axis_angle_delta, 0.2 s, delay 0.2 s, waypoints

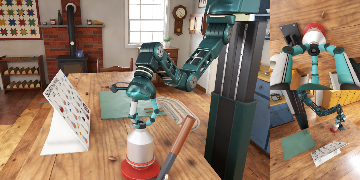R 640 152 194, 0 0 -100, -89 -46 0, 29, tips 0 -25 152, 18 10 151, -20 12 152. Base. Camera 1014 710 525, -51 -81 -31, -85 53 0

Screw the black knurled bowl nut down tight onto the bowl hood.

position: 0.2 0.3 0.0; rotation: -0.01 -0.02 1.00 7.6; gripper: 3.0; thumb: 0.0 -0.1 0.0; index: 0.1 0.0 0.0; middle: -0.1 0.1 0.0
base: 0.0 0.0 0.0
